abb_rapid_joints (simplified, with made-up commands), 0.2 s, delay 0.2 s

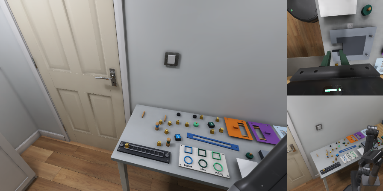R joints 15 44 81 -1 54 45, 558 -206 903, 1 -2 -100, 86 51 0, 28. Torso joints 447. Base. Camera -105 62 1507, 58 58 -57, 71 -71 0
MoveAbsJ [15.1,43.8,80.9,-1.1,54.3,44.6], v10, fine, tool0;
g_MoveTo 28.3;
Set_torso [447.0];
Set_base [0.0,0.0,0.0];

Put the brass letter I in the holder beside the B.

MoveAbsJ [22.9,54.9,60.9,0.1,63.9,35.9], v400, fine, tool0;
Set_base [-0.1,0.0,0.0];
